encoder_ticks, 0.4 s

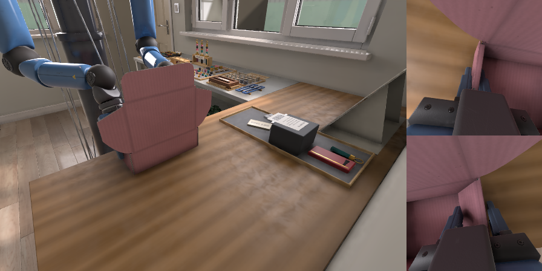R joints -30 -8 101 -16 -66 33, 456 -65 806, 51 0 -86, 0 -100 -1, 50. L joints -15 -13 102 -9 -58 17, 459 144 792, 54 -1 -84, -1 -100 0, 13. Torso joints 720. Base. Camera 963 -205 1158, -66 54 -53, 64 77 0
1711,1952,3198,1870,1293,2422,50,1876,1896,3212,1945,1391,2247,13,720,0,0,2048

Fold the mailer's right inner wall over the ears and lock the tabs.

1717,1958,3191,1881,1276,2410,50,1878,1899,3208,1948,1389,2242,0,720,0,0,2048
